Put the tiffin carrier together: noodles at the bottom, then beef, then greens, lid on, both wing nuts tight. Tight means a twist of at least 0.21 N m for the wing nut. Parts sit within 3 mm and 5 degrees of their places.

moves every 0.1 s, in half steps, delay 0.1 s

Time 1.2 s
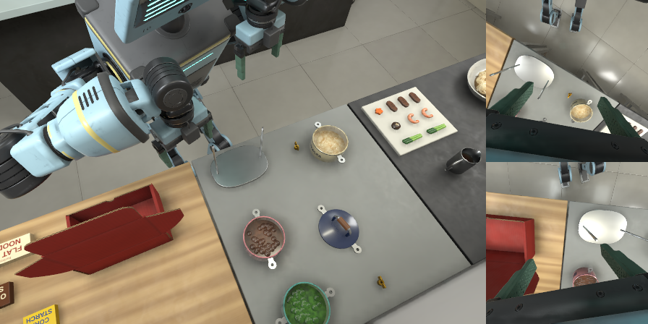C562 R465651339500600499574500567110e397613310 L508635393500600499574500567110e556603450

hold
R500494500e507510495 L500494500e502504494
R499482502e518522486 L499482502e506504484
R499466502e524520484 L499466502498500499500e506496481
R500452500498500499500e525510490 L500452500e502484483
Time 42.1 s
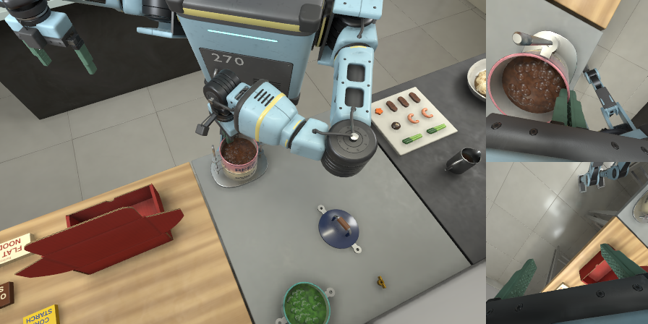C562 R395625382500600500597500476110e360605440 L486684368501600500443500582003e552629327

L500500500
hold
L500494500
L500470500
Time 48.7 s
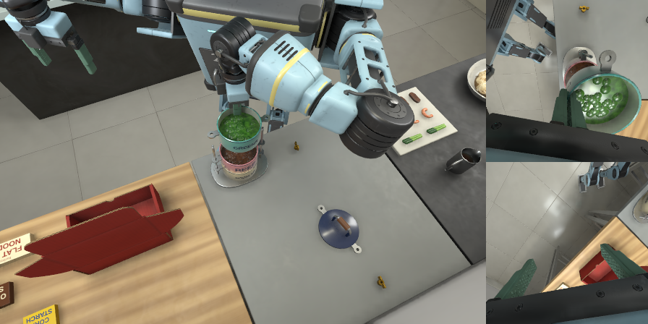C562 R395625382500600500597500476110e360606440 L493654371500600500514500401003e556607327

L499532502
hold
hold
hold
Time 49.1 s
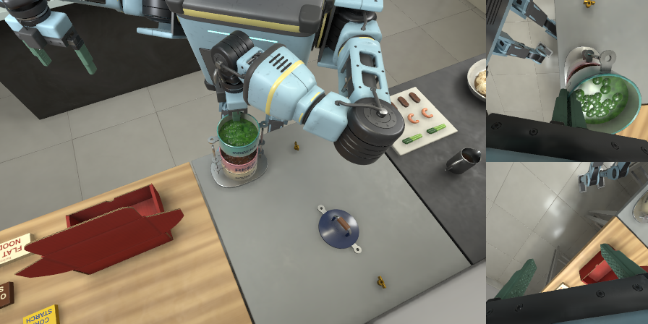C562 R395625382500600500597500476110e360606440 L492661371500600500514500401003e555612326

L500500497497498500500
L497504495496494502500
L494506495496490502500
L494506495496490502500
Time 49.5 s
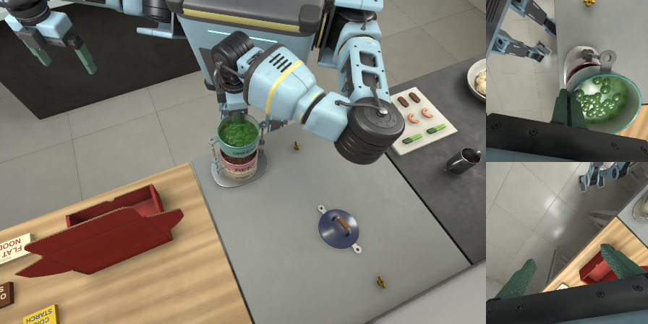C562 R395625382500600500597500476110e360606440 L492661371500600499516499401003e555612326

L497508497
L500508500
L500508500
L500510500
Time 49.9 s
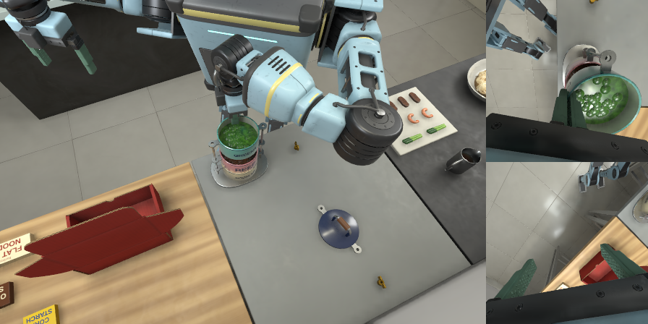C562 R395625382500600500597500476110e360606440 L491663370499600498520498402003e555613326

L500510500
L500510500
L500508500
L500508500
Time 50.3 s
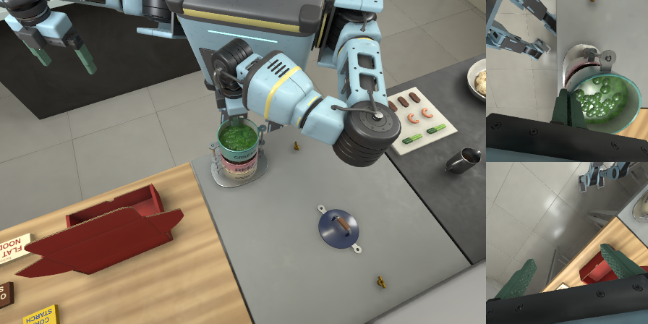C562 R395625382500600500597500476110e360606440 L491666370499600498520498402003e555614326

L500510500
L500510500
L500508500
L500508500
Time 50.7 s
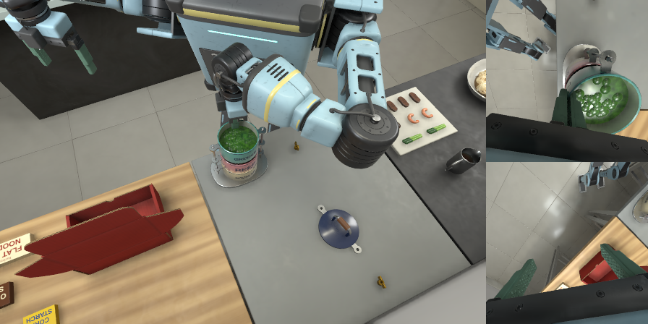C562 R395625382500600500597500476110e360606440 L491668370499600498520498402003e555616326

L500510500
L500510500
L501510498
L501508498
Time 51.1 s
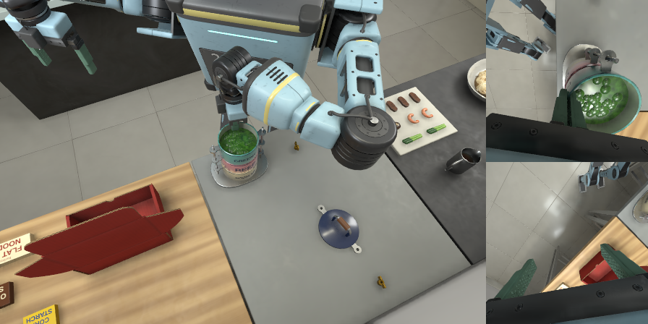C562 R395625382500600500597500476110e360606440 L491671370499600498520498402003e555617326

hold
hold
L500498500
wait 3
L500500500500500500517
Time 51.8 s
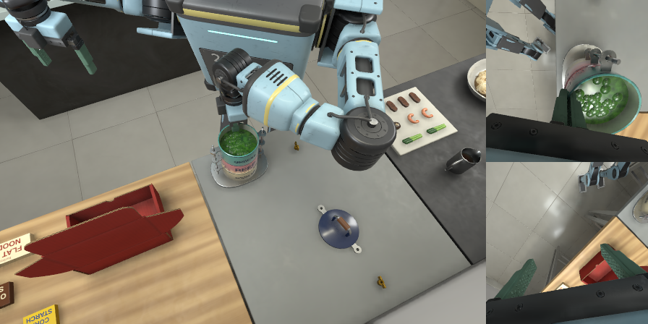C562 R395625382500600500597500476110e360606440 L491672370499600498520498402003e555618326

hold
hold
hold
L500494500
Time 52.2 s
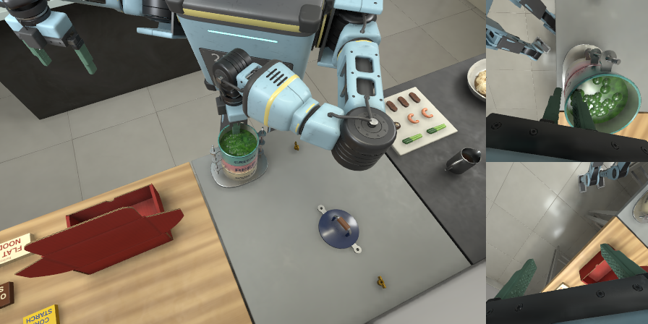C562 R395625382500600500597500476110e360606440 L491672370499600498520498402020e555618326

L500468500
L508446494500504500504
L538446469501516498500
L570456442501530498504
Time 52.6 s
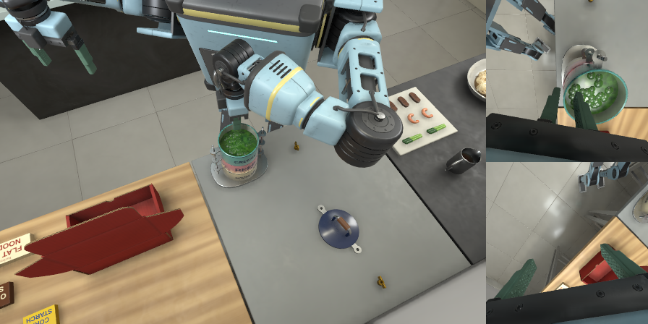C562 R395625382500600500597500476110e360606440 L493664369499600498517498402024e556614326

L589472426500538500500
L594484420500540500504
L595496419501542498500
L594504420500542497504
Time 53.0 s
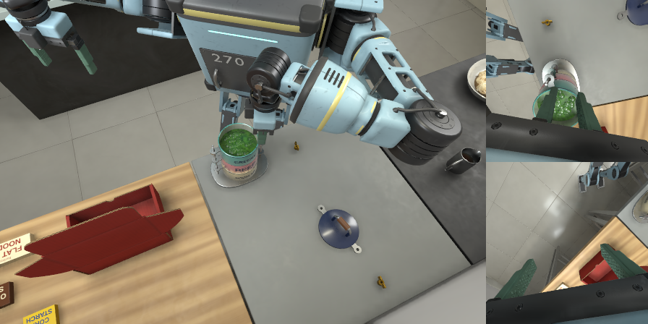C562 R395625382500600500597500476110e360606440 L512658352498600499490499401032e582614327

L593518422500542497500e615520545
L593528422500544500504e603520553
L593536422500544500500e594522556
L590540425498542499504
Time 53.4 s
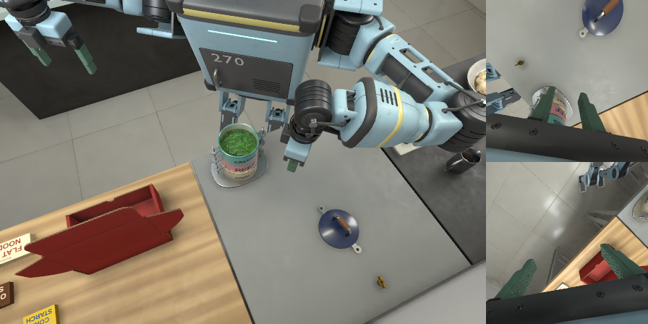C562 R395625382500600500597500476110e360606440 L532663335499600500459499409040e607619337

L588542423498542499500
L588540423500542500504
L587540425500542500500
L580540429498540499500
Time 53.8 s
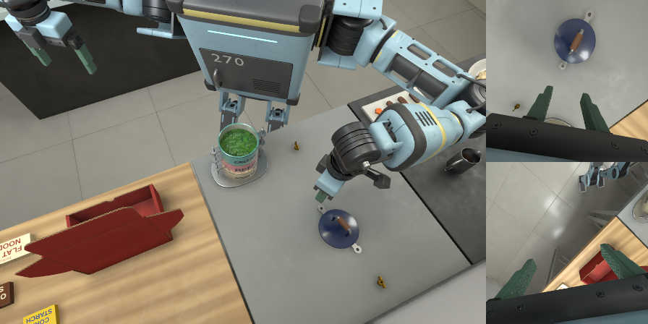C562 R395625382500600499597500476110e360606440 L552672318499600501433500426048e622623348

L564542445498532499500
L544542462498522499500
L520542480
L505538494500504500503e500504500
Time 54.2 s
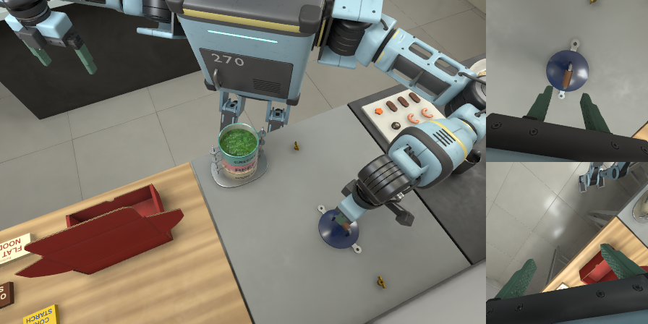C562 R395625382500600500597500476110e360606440 L565681307500600500419500441048e627626354

L498524499
hold
hold
hold
hold
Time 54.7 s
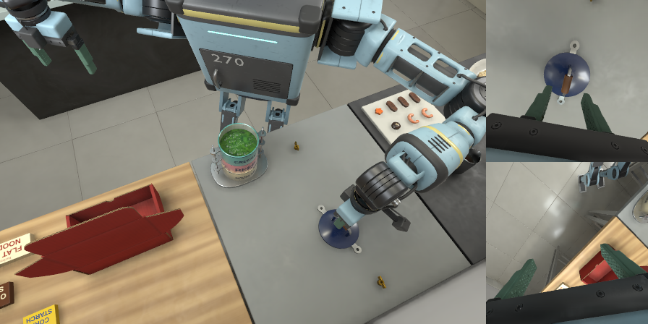C562 R395625382500600500597500476110e360606440 L565685307500600500419500442051e627627354

hold
L504518498500500500485
L505536497499500502483
L504542498
L501538498
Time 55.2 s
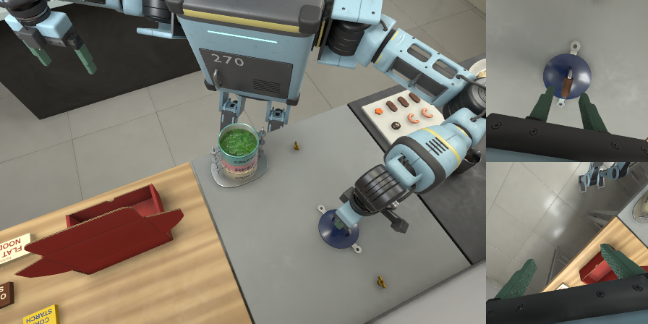C562 R395625382500600500597500476110e360606440 L566689307500600500419500442036e627628354

L500534500
L500528500500500500466
L500516500
hold
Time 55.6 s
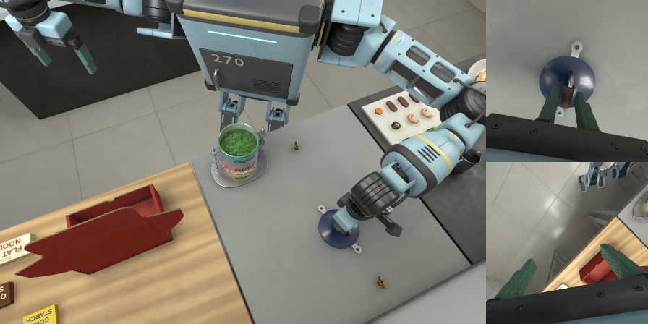C562 R395625382500600500597500476110e360606440 L566697307500600500419500442020e627630354

hold
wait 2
L500498500
L500474500
L497444503500504500500
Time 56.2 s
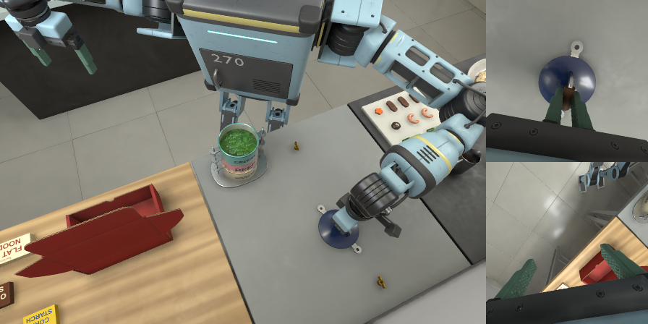C562 R395625382500600500597500476110e360606440 L566697307499600500419500442015e627630354

L480418514498518499500
L459406528498534499500
L438412541500550500500e477472475
L423424552503560500500e468472464
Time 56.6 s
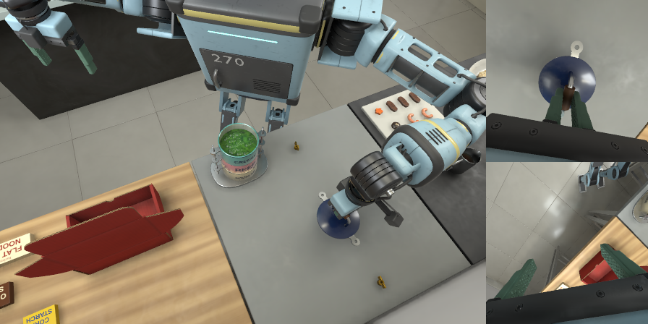C562 R395625382500600500597500476110e360606440 L560679311500600499409499458015e627626353

L416436559501562498500
L412444561500564500500
L409444561499564502500
L408450563502564501500
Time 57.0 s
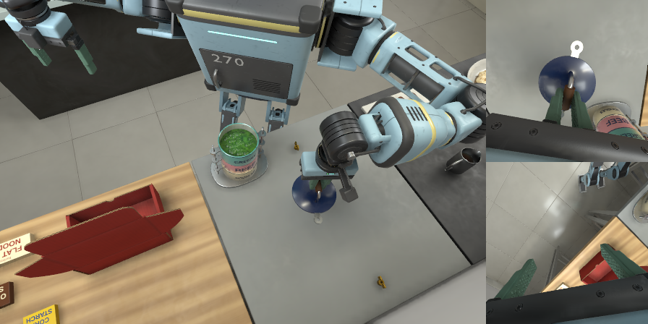C562 R395625382500600500597500476110e360606440 L541665324500600499400500504015e617621344

L408450563502564501500e417472449
L409450561500562500500
L408450563500562500500
L408450563502564501500e396454467
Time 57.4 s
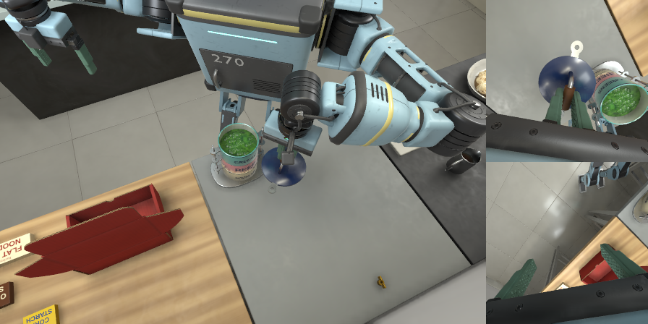C562 R395625382500600500597500476110e360606440 L521654338500600499413501550015e600616333

L406458564502564501500e395442477
L406468564500562500500e390456483
L416486557500554500500e396482488
L432500544502542501500e416496496
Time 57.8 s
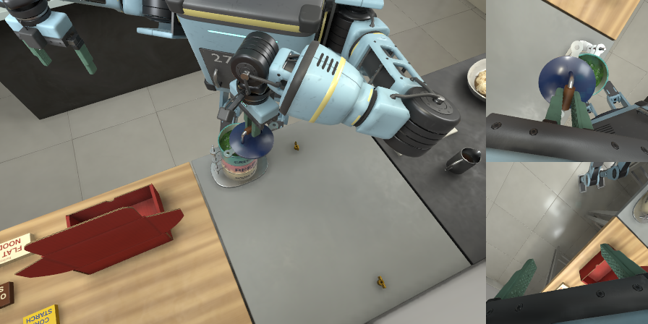C562 R395625382500600500597500476110e360606440 L501646352500600500446501584015e576606327

L461520527502526501500
L485528511
L497522503
L500508500500500500500
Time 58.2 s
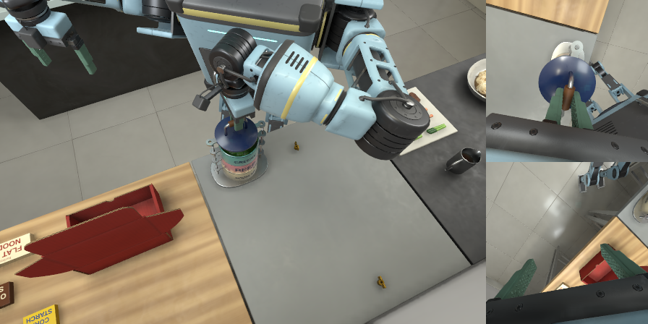C562 R395625382500600500597500476110e360606440 L493650357500600500460500592015e564607326

hold
hold
L503500500
L506504500
